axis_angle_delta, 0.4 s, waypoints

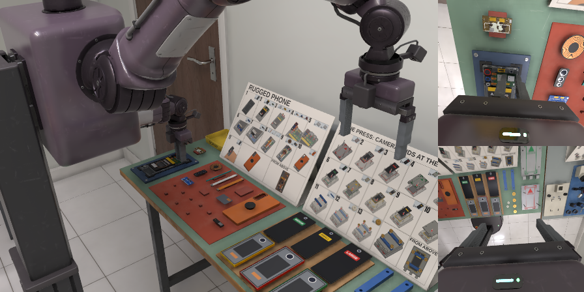R 426 -446 453, 0 0 -100, 0 -100 0, 110. L 479 406 30, 0 1 -100, 1 -100 -1, 19. Base. Camera -194 -896 838, 48 74 -47, 82 -57 -6

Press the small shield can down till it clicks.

right position: 0.0 0.0 0.0; rotation: -0.49 -0.87 -0.01 0.1
left position: 0.0 -0.2 0.5; rotation: -0.55 0.50 0.67 0.8
base: 0.0 -0.1 0.0
